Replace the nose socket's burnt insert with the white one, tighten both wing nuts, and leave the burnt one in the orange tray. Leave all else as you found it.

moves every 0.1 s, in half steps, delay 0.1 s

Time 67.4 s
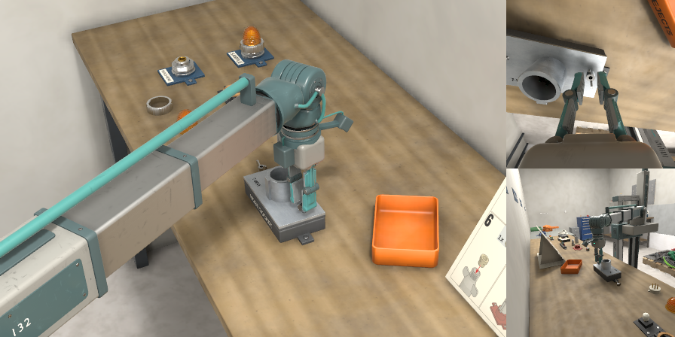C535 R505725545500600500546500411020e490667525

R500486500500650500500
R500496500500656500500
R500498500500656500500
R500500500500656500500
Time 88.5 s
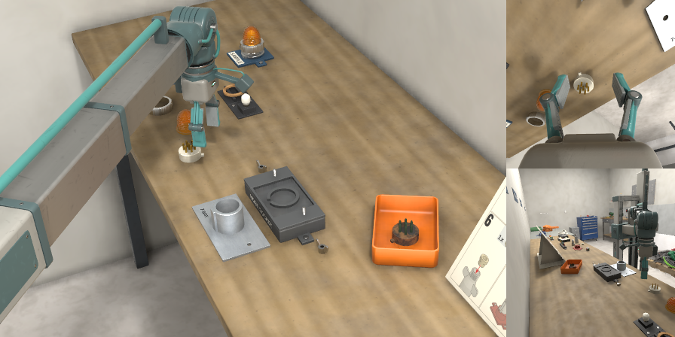C535 R454725605501600500490500400066e448667580

R448530539
R471520521
hold
hold
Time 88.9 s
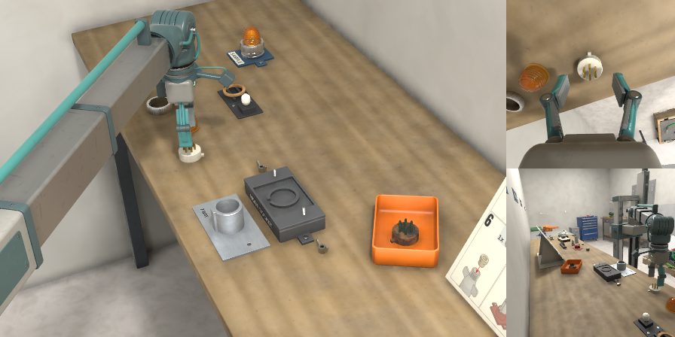C535 R449728608500600500498500400066e442670585

hold
hold
R502514499
R503528501
R503540501
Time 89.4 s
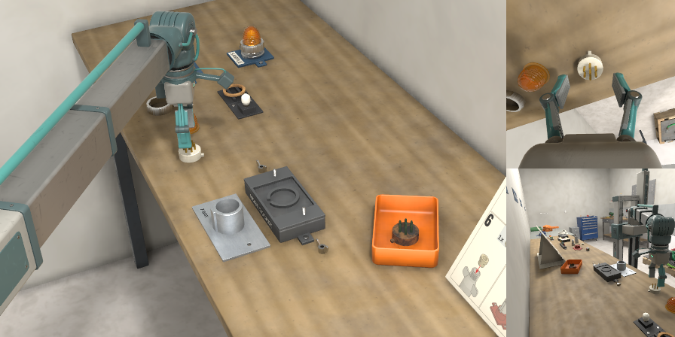C535 R449730608500600500498500400066e442672584

R501542502
R500538500
R500534500
R500524500
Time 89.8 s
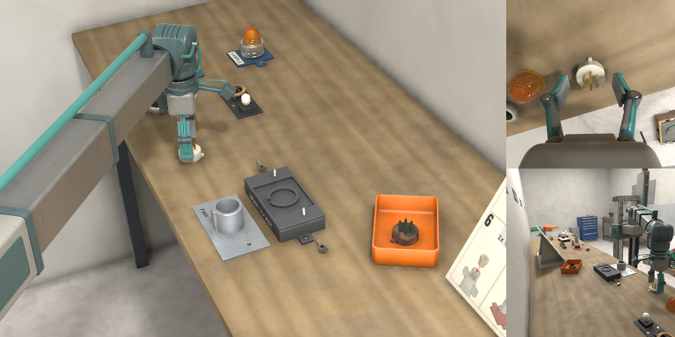C535 R449737609500600500498500400066e443678585

hold
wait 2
R500500500500500500460
R500500500500500500460
R500500500500500500460
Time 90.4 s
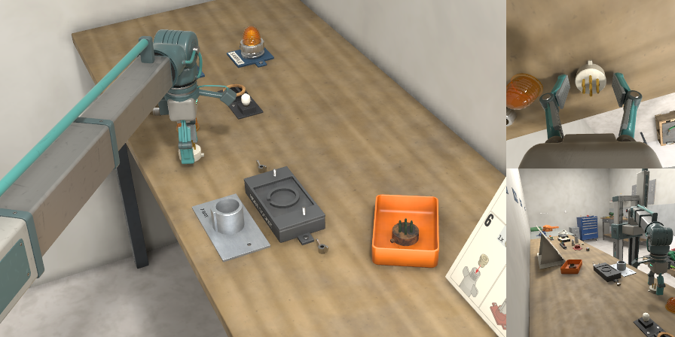C535 R449738609500600500498500400066e443679585

hold
R500500500500500500460
R500500500500500500460
R500500500500500500490
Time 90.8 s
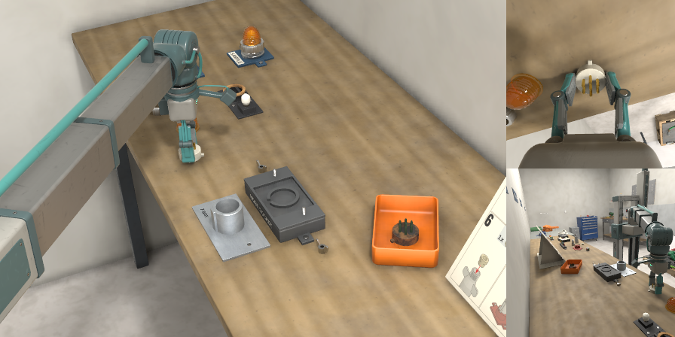C535 R449738609500600500498500400045e443679585

R500500500500500500490
R499496498500500500490
R504480494
R511462488500504500500
R525454474500536500500
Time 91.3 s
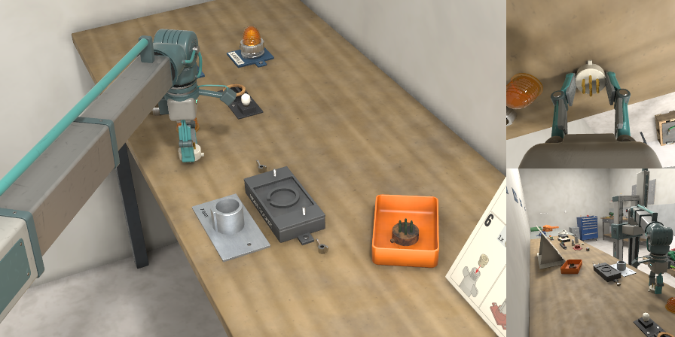C535 R450736608500600500497500400045e443677584

R539456459500572500500
R553462446500604500500
R564464434500622500500
R573468424499630498500
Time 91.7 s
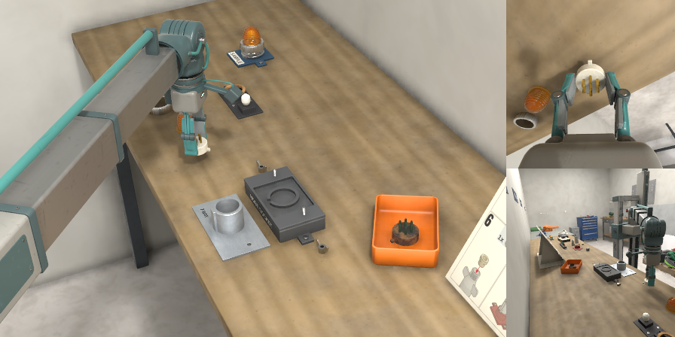C535 R457729600500600500450500413045e450671576

R581474415499634498500
R585478409500636500500
R588482406500636500500
R588484406500636500500
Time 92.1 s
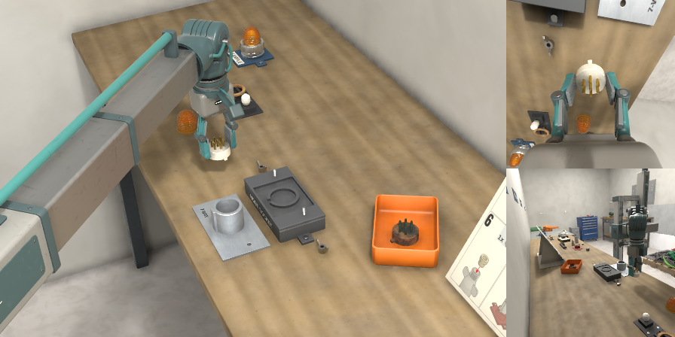C535 R469725587500600500407500464045e461667562

R589488408498636501500
R586494411500636500500
R579500416500636500500
R571506425500636500500
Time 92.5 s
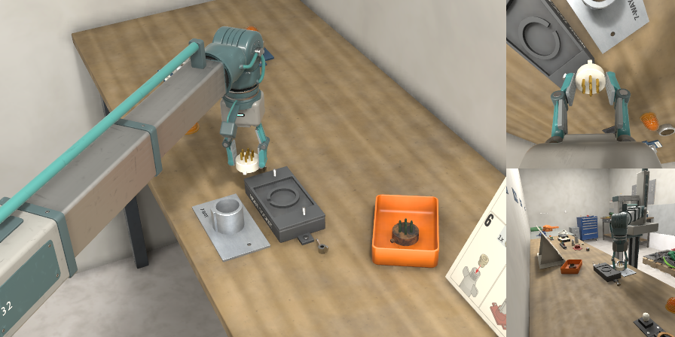C535 R485724570500600500413500549045e474666548

R564512434498630501500
R551522446498600501500
R537528460499562498500
R523524475499530498500
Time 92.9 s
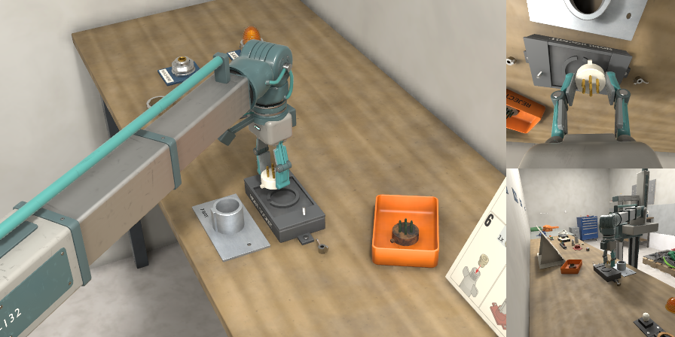C535 R494726561499600500453500588045e482669539

hold
R503506497500504500500
hold
hold
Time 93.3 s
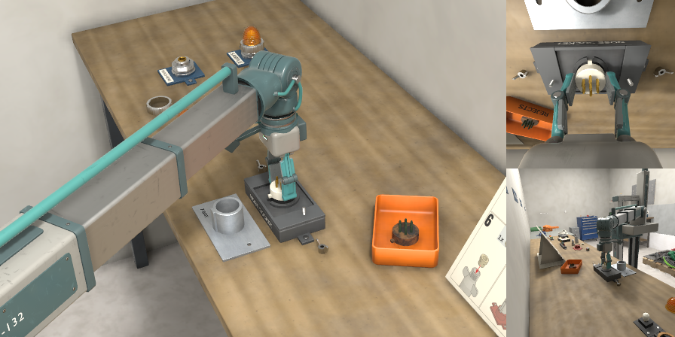C535 R496728559500600500461500592045e483670538

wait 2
R500506500500502500500
R500512500
R500518500
R500518500
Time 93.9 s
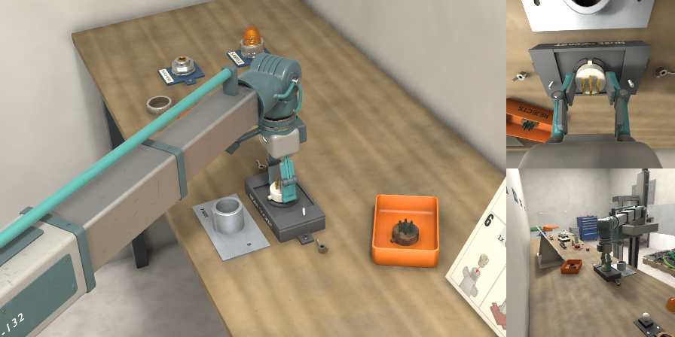C535 R496730559500600500462500592045e483672538

R500512500
R500506500
hold
hold
R500504500500500500525
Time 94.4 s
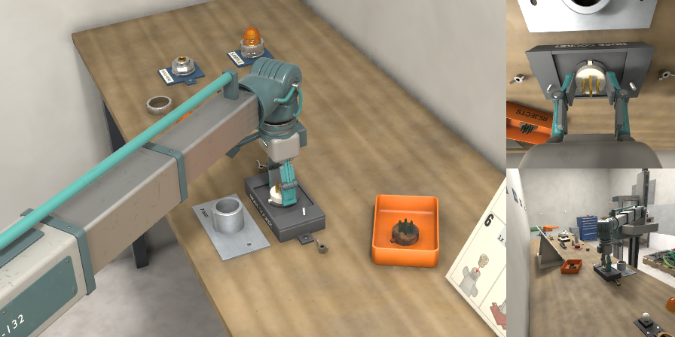C535 R496731559500600500462500593045e483673538

hold
hold
R500502500
hold
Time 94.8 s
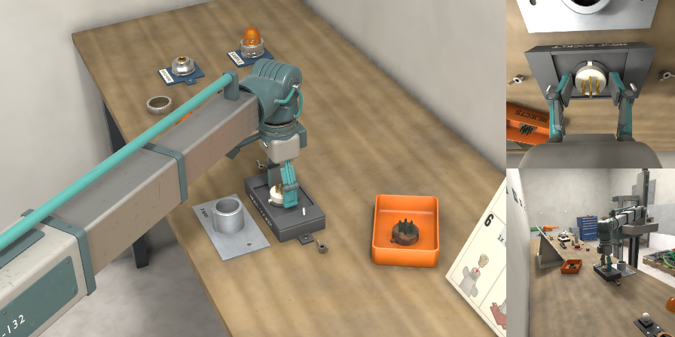C535 R496732559500600500462500593070e483673538

hold
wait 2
R500490500
R500476500
R490460497
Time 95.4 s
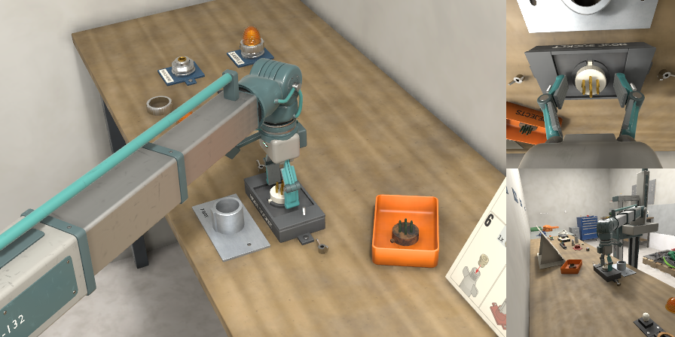C535 R496730559500600500462500593070e483672538

R473450488
R446452478
R421462466
R404476461
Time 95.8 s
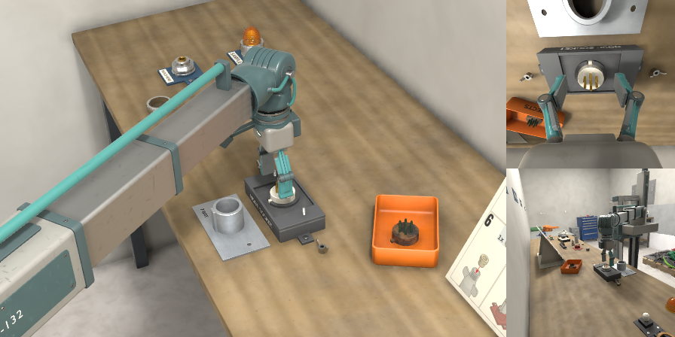C535 R490723557500600500462500592070e476665535

R398490457
R411508463
R433522472
R458526483
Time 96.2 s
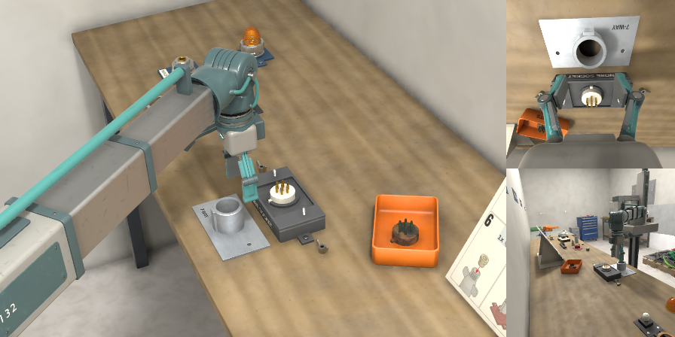C535 R474723550500600500462500593070e462665528

R478518493
R492508496
hold
hold
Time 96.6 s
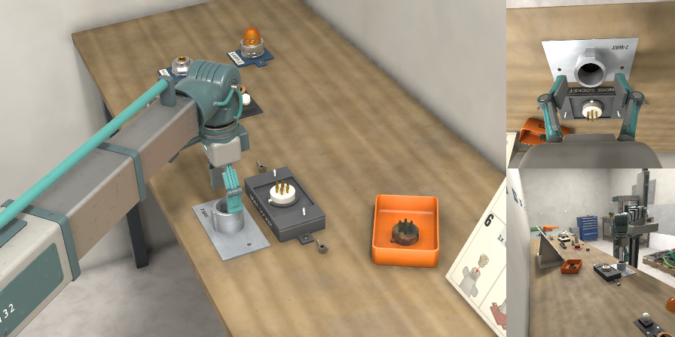C535 R471725549500600500462500592070e459667527

R500516500
R500532500
R500544500
R500546500
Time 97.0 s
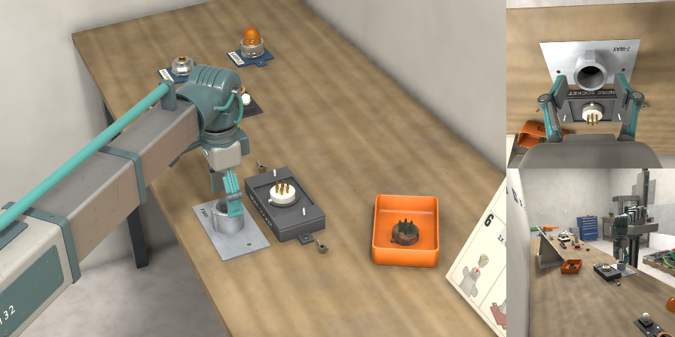C535 R471730549500600500462500593070e459671527

R500542500
R500536500
R500526500
hold
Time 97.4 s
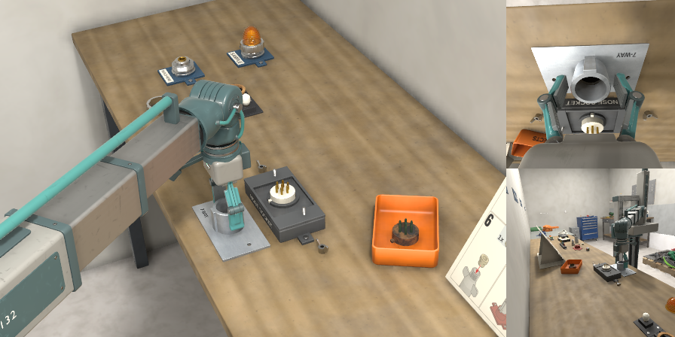C535 R471736549500600500462500592070e459676527

hold
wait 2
R500500500500502500460
R500500500500502500460
R500500500500500500460
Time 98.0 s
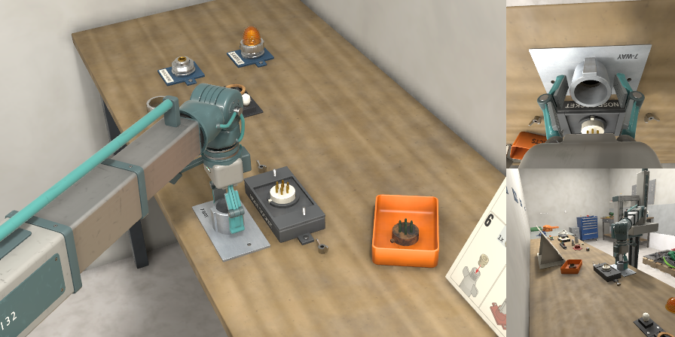C535 R471736549500600500463500593065e459677527

R500500500500500500460
R500500500500500500460
R500500500500500500490
R500500500500500500490
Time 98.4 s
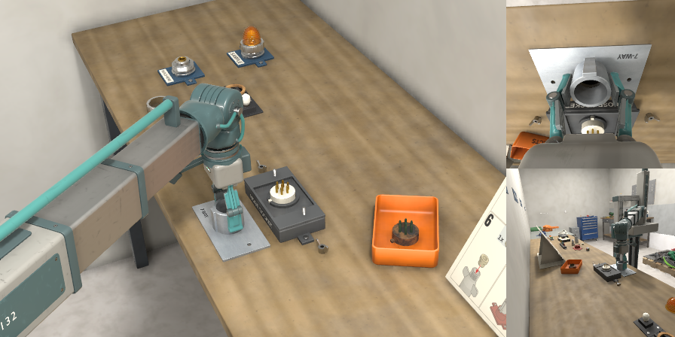C535 R471736549500600500462500593054e460677527

R500500500500500500490
R500490500
R500474500
R505450502
R515428506
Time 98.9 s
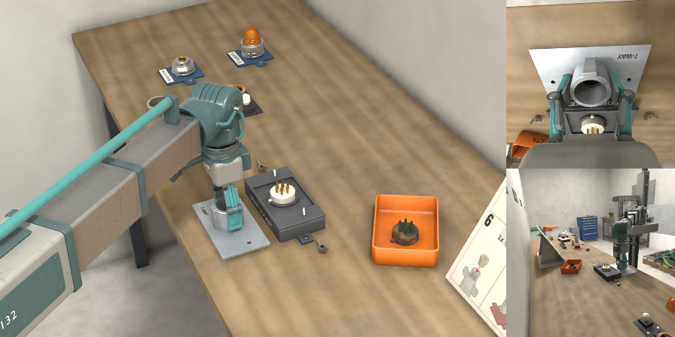C535 R471733549500600500462500593054e460674527

R534414514
R558412522
R579420532
R594434539
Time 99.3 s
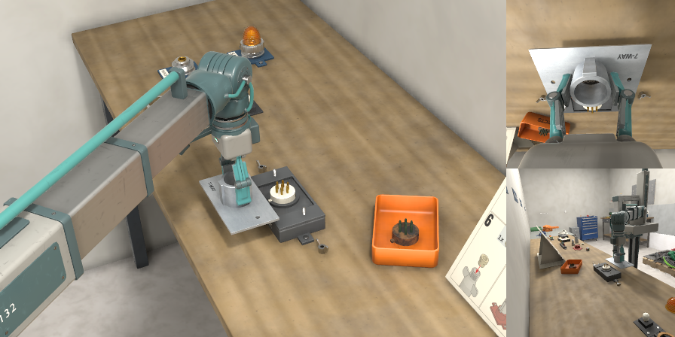C535 R479719552500600500462500593054e467662530

R597458541
R589484537
R566508526
R539526514
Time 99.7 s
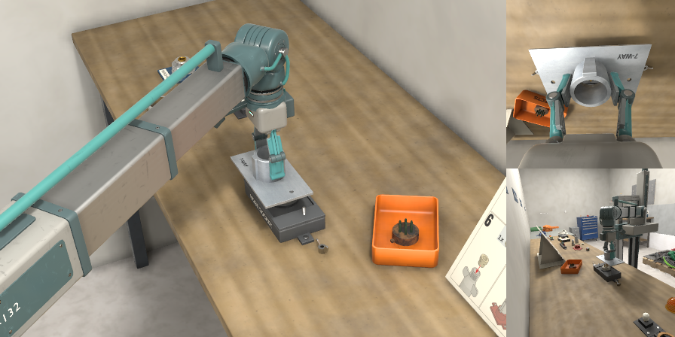C535 R495716559500600500463500593054e481659537

R517534507
R504536501
R500528500
R500516500
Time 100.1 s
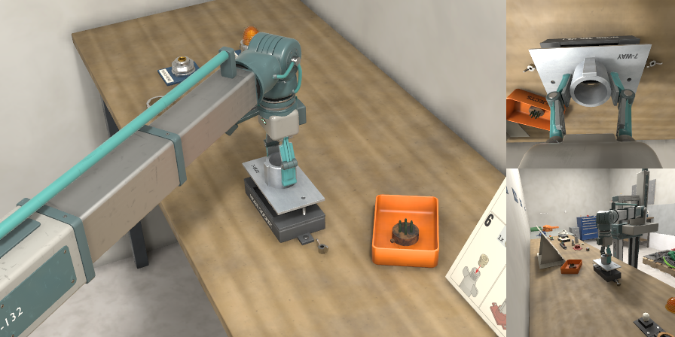C535 R496721559500600500462500593054e483664538

hold
hold
hold
R499506498
R499514498
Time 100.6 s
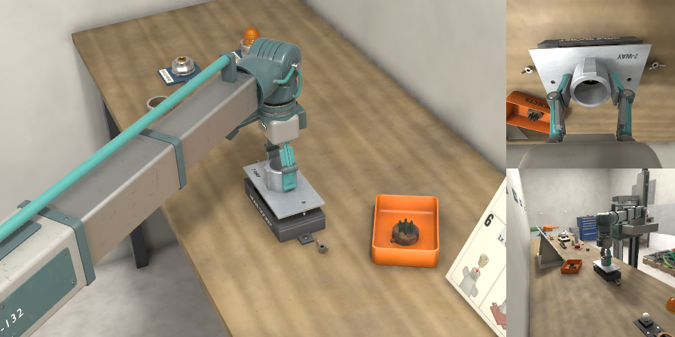C535 R496722559500600500462500593054e483665538

R499520498
R500518500
R500518500
R500516500
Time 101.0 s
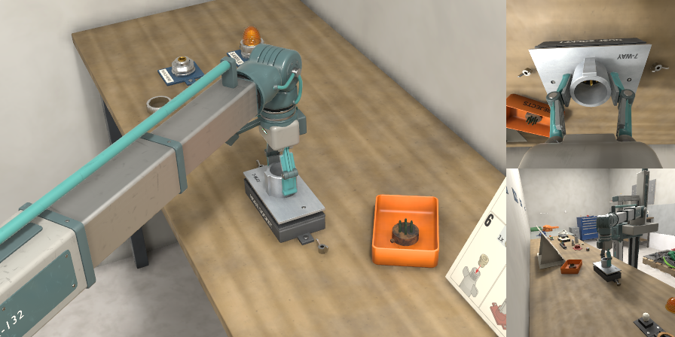C535 R496726559500600500462500593054e483668538

R500512500
hold
hold
R498502501500500500516
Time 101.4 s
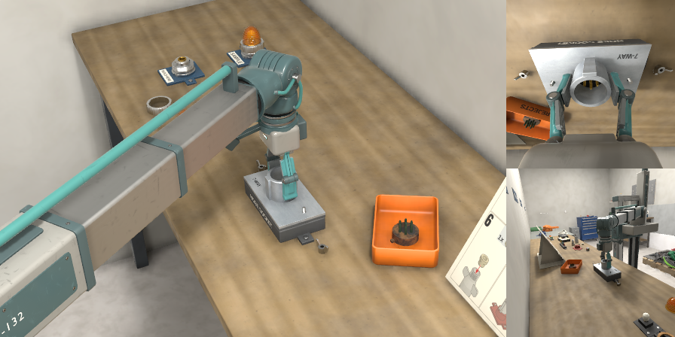C535 R496727559500600500462500593054e483670538

hold
hold
hold
hold
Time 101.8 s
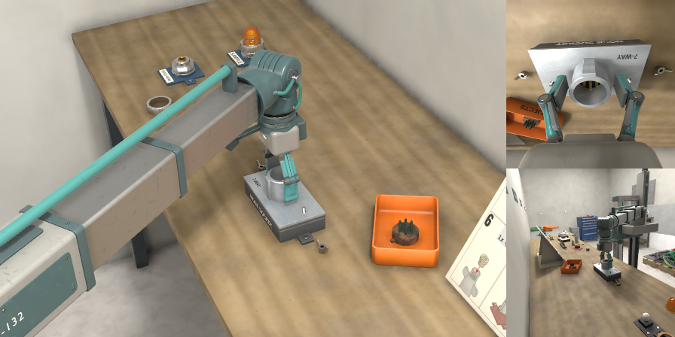C535 R496728559500600500462500593070e483670538

hold
R500496500
R500480500
R501462497
R502444495
R505434490500492500500
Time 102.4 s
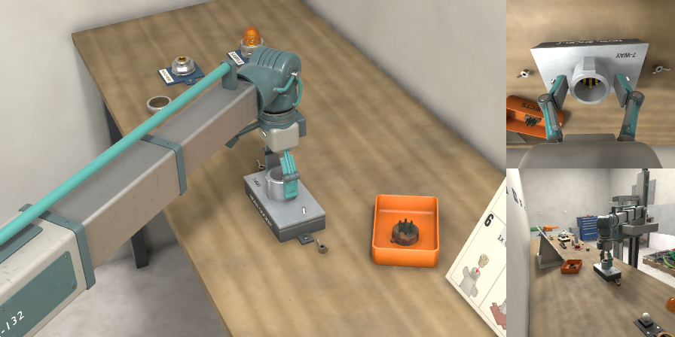C535 R496724559500600500462500593070e483665538

R513438476500456500500
R523454456500416500500
R535478435500380500500
R542500420500362500500
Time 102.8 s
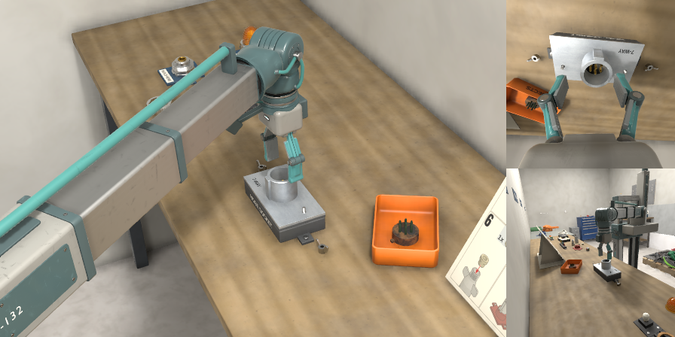C535 R498715554500600500438500578070e485658532

R546520412500354500500
R546536408499352498500
R546548412499350498500
R541554418499356498500
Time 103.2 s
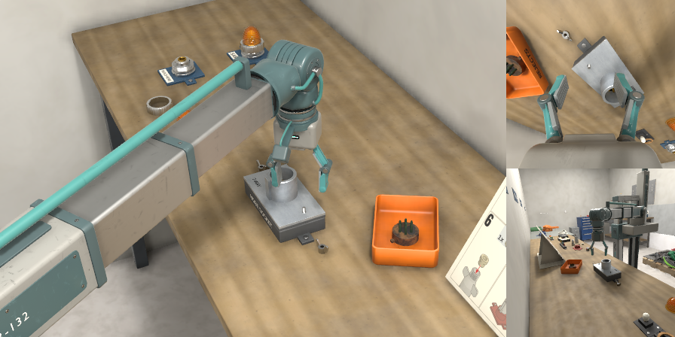C535 R506718540500600500400500507070e491662518

R533558436500382500500
R524556454498414501500
R514538474500450500500
hold
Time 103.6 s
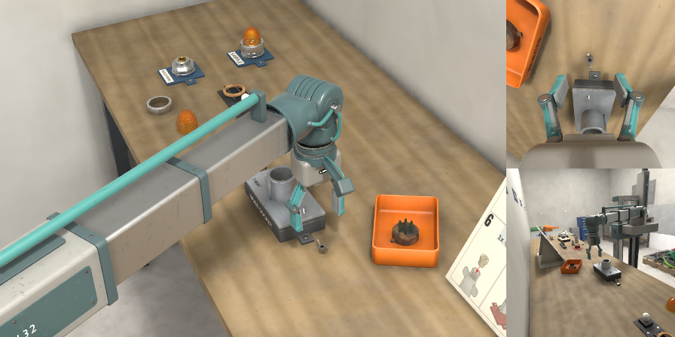C535 R511727530500600500416500446070e495670510

hold
hold
hold
R500500500
R500510500499500498460
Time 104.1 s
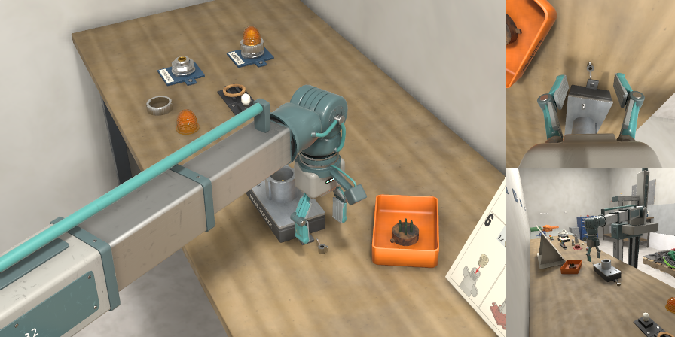C535 R512729529500600500419500441070e495671509

R500528500500500500460
R500540500500500500460
R500544500
R500536500500500500460
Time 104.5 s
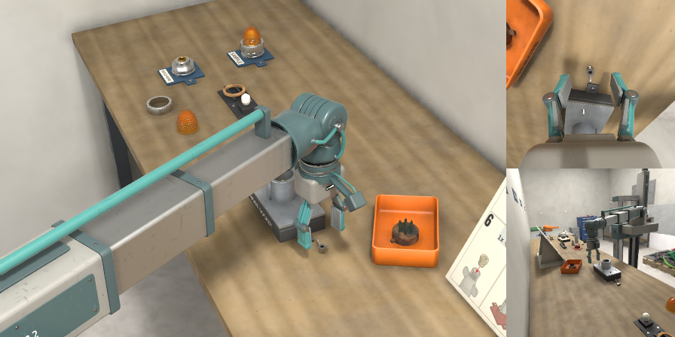C535 R512735529500600500419500441041e495675510

R500524500
hold
hold
hold
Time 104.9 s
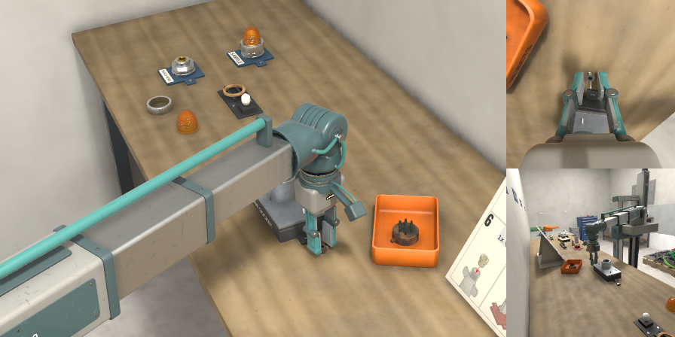C535 R512737529500600500419500441021e495678510

hold
hold
hold
R500500500500500500479
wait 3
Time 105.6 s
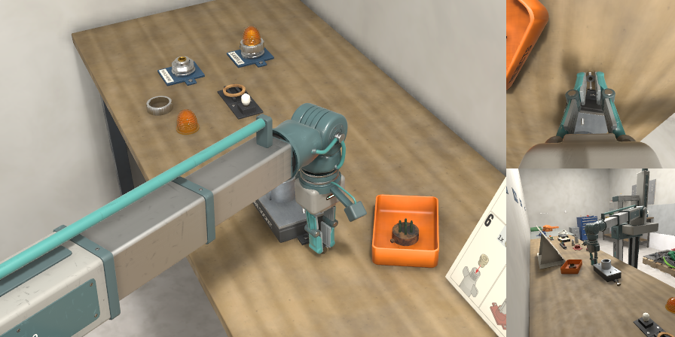C535 R512737529500600500419500441003e495678510

hold
hold
R501490502
R499474504
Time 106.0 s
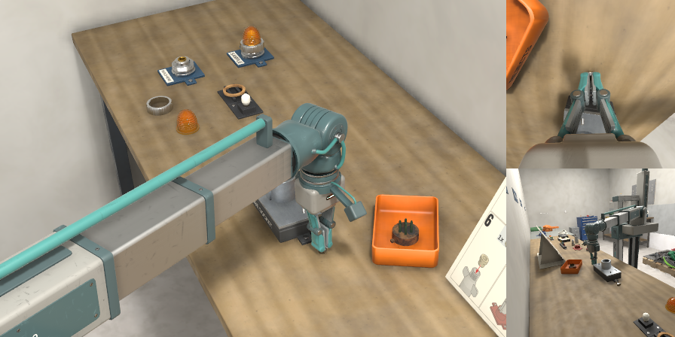C535 R512737529500600500419500441002e495678510

R493454515
R485438535
R475434555
R470438572
